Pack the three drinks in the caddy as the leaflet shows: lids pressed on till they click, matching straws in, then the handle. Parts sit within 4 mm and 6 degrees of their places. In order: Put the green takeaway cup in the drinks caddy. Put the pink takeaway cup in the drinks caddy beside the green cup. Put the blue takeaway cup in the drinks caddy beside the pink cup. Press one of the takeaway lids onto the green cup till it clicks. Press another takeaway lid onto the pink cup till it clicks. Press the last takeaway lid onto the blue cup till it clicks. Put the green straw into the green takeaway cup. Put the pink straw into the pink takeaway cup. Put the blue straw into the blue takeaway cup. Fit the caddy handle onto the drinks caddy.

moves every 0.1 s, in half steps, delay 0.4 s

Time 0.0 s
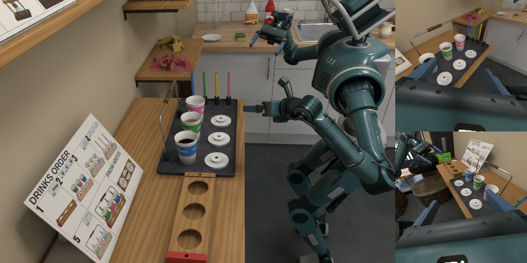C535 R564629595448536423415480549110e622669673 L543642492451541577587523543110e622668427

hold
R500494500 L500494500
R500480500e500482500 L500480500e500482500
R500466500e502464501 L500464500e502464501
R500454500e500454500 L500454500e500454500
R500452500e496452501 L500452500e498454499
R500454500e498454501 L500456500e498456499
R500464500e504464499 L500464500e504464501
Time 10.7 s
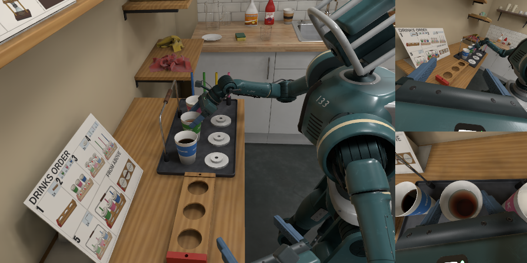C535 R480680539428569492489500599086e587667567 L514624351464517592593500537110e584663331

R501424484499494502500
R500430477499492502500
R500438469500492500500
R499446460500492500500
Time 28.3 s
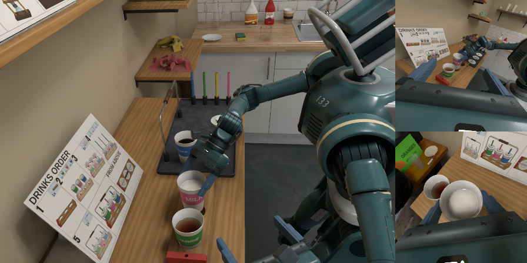C535 R483668426443570457440500580086e537647519 L514624351464517592593500537110e584663331

R499526502
R502514501
R502506501
hold
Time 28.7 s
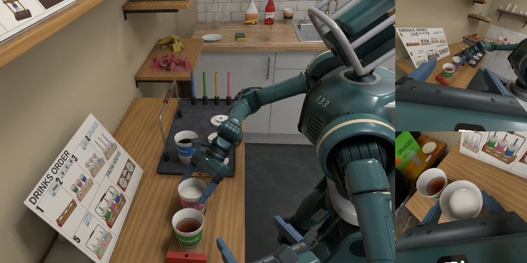C535 R483677426443570457440500580086e539652519 L514624351464517592593500537110e584663331

hold
R500500500500500500514
hold
hold
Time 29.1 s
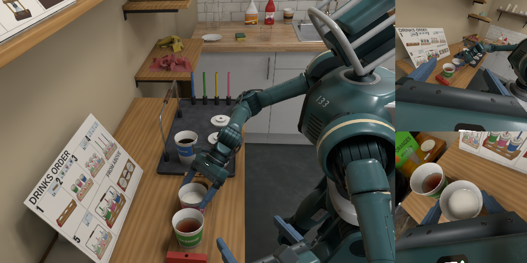C535 R483680426443570457440500580086e539653519 L514624351464517592593500537110e584663331

hold
hold
hold
R500490500
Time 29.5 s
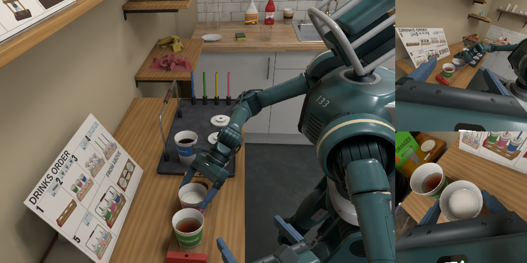C535 R483680426443570457440500580096e539653519 L514624351464517592593500537110e584663331

R500478500
R501458502e489474503
R505442504500502500500e485464502
R510430509501504498500
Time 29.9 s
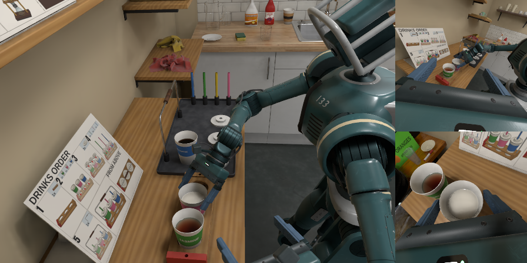C535 R483680426443570457440500580100e539653519 L514624351464517592593500537110e584663331

R517428513501504498500
R524440524500504500500
R532458532500506500500
R537476546500506500500
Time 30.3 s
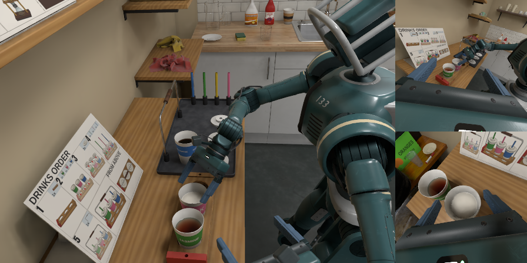C535 R484669427443570457441500580100e537646520 L514624351464517592593500537110e584663331

R536490558500506500500
R529498575501508498500
R522500590501508498500
R515500600501508498500
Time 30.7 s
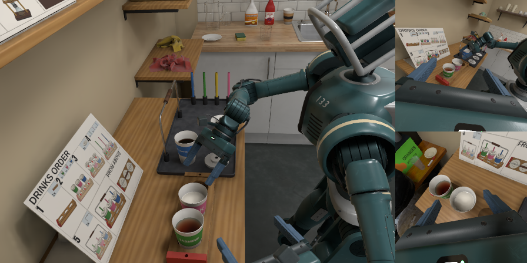C535 R489658431442570459443501582100e536643523 L514624351464517592593500537110e584663331

R507502606502508499500
R499502608502508501500
R494502609500510500500
R490500607501510498500
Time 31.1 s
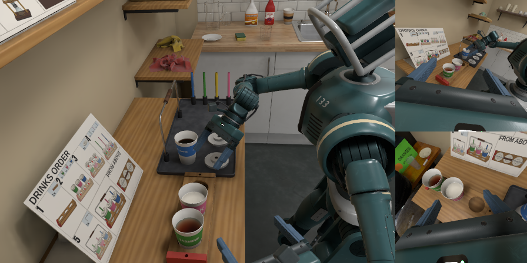C535 R495656447440570462448501585100e541644537 L514624351464517592593500537110e584663331

R485500604501508498500
R477500597500508500500
R469500589500508500500
R461506572502508499500
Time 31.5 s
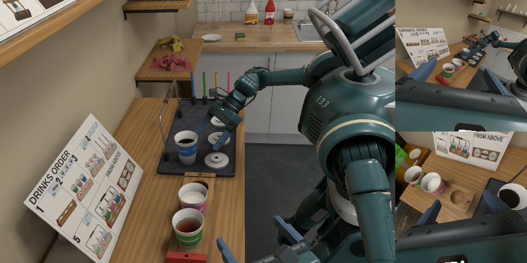C535 R496657471437571467454500589100e552644556 L514624351464517592593500537110e584663331

R455512556502508499500
R456526539500506500500
R462540531
R476546520500502500500e510510503
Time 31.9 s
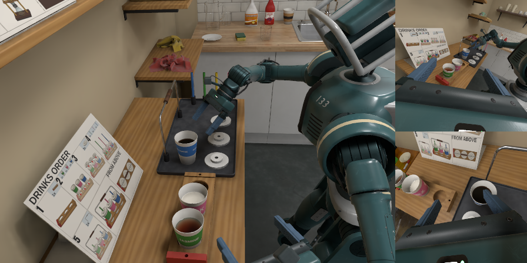C535 R491656492436571471459501591100e564643568 L515624351464517592593500537110e584663331

R487544511
R495532503
R498520501
R500508500
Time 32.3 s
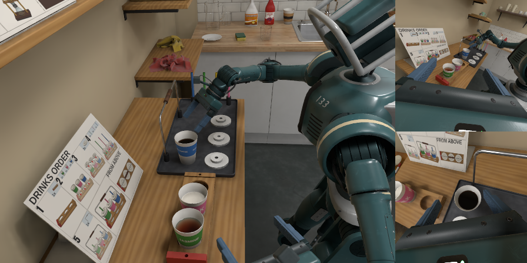C535 R482662502435571474463500593100e567644569 L514624351464517592593500537110e584663331

hold
hold
R500500500
hold
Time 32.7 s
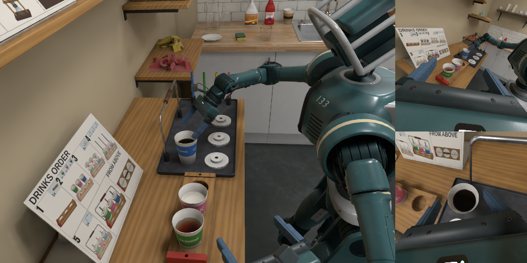C535 R480669504435572474463500593100e568646569 L514624351464517592593500537110e584663331

hold
R494510498
R487522496
R481538493
R479546492
R487542494
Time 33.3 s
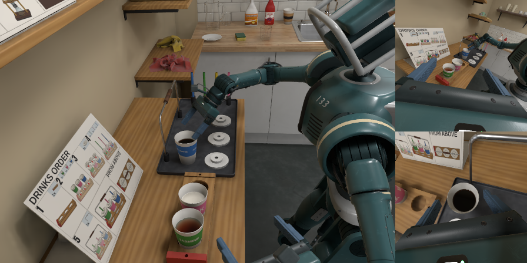C535 R480670504435571474463500593100e568646569 L514624351464517592593500537110e584663331

R496530499499502502500
R500514500
R500506500500500500500
hold
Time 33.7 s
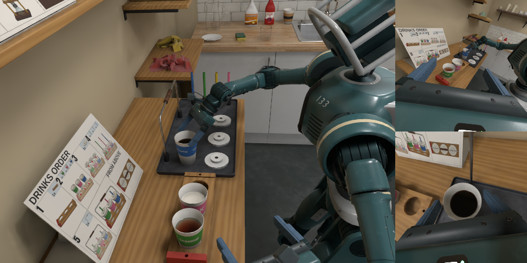C535 R476679502435572474463500593100e567651566 L514624351464517592593500537110e584663331

hold
R500498500500500500481
hold
hold
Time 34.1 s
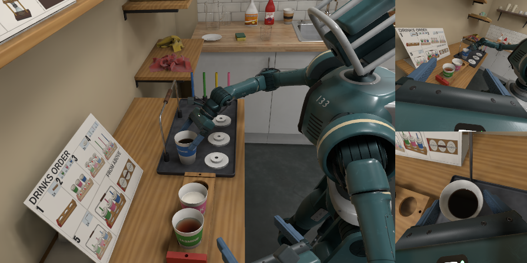C535 R476681502435571474464500593100e567652566 L514624351464517592593500537110e584663331

hold
hold
hold
hold
hold
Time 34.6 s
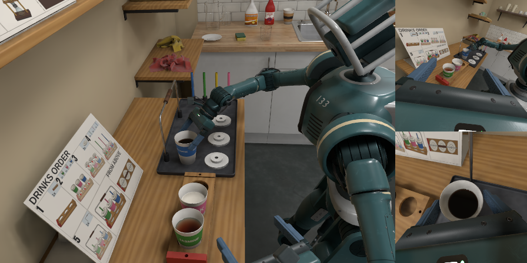C535 R476681502435571474464500593096e567652566 L514624351464517592593500537110e584663331

R500500500500500500494
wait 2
R500492500
R501484498
R502468492
R502456484
R505450474500498500500
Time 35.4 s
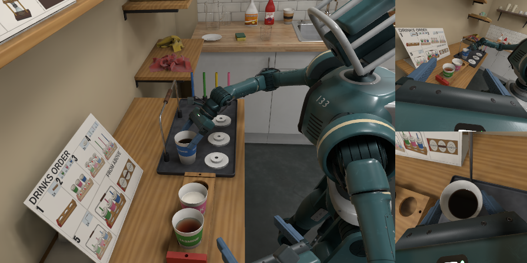C535 R476681502435571474464500593086e567652566 L514624351464517592593500537110e584663331

R509452461500496500500
R513456441499494502500
R515464425499494502500
R519472412500492500500
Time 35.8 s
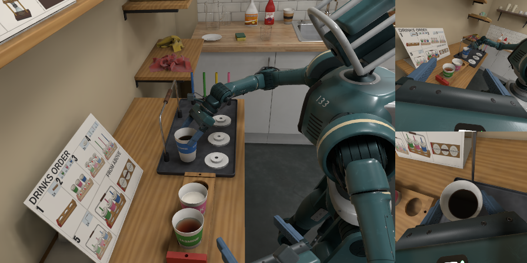C535 R476675500435571474464500593085e565650565 L514624351464517592593500537110e584663331

R518476405500492500500e452492451
R520482402499492502500e453494447
R522488400499492502500e455498439
R520498408498494499500
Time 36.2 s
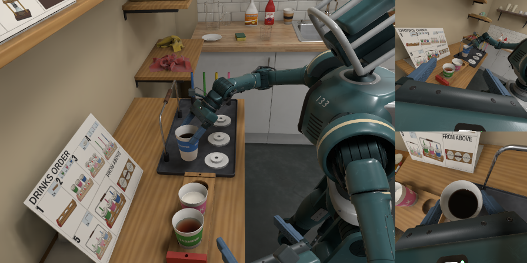C535 R479666488436571472460500592085e558648561 L514624351464517592593500537110e584663331

R516504421498494499500
R512514443
R508518463
R505516481
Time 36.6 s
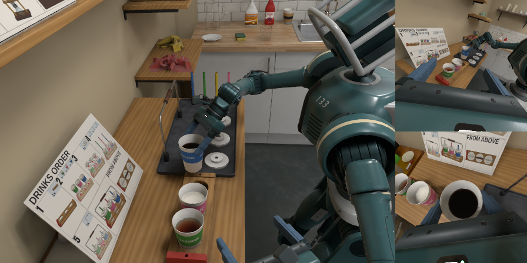C535 R484662464437571468454500589085e546647545 L514624351464517592593500537110e584663331

R504510493
hold
R500500500
hold
